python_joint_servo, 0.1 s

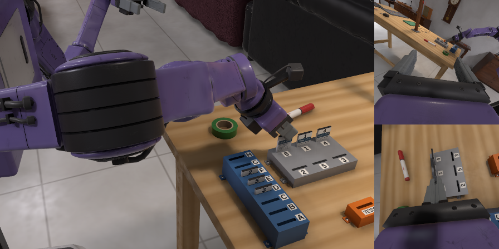R joints 116 32 54 100 -103 -48 -94, 642 -96 78, 67 17 -73, 21 -98 -3, 3. L joints 13 17 -122 107 42 143 -94, 410 437 166, 61 -79 -7, -76 -61 22, 94. Torso joints 661. Camera 330 -683 547, 14 80 -58, 99 -17 1
right.servo_j([2.026, 0.552, 0.943, 1.743, -1.797, -0.832, -1.637])
right.gripper.move(0.003)
left.servo_j([0.224, 0.298, -2.130, 1.869, 0.741, 2.503, -1.646])
left.gripper.move(0.094)
torso.move(0.661)

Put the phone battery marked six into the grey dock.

right.servo_j([2.018, 0.520, 0.936, 1.714, -1.761, -0.847, -1.659])
right.gripper.move(0.000)
